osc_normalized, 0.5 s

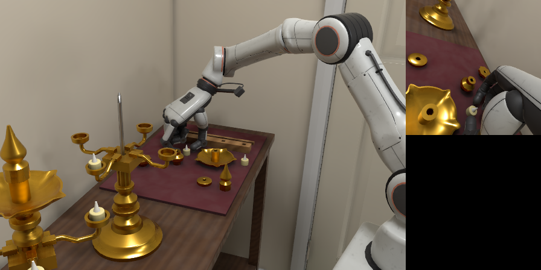R 705 -63 752, 0 0 -100, 44 90 0, 16, tips 24 40 155, 24 93 157, 9 61 105, -14 57 94, -31 56 84. Base. Camera -2 868 1345, 52 -75 -42, -82 -58 2

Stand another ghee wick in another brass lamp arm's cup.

[0.004, -0.002, -0.007, 0.000, 0.000, 0.000, 0.85, 0.000, 0.030, 0.000, 0.000, -0.030, 0.000, 0.000, 0.000, 0.000, 0.000, 0.000, 0.000, 0.000, 0.000, 0.000, 0.000, 0.000, 0.000]
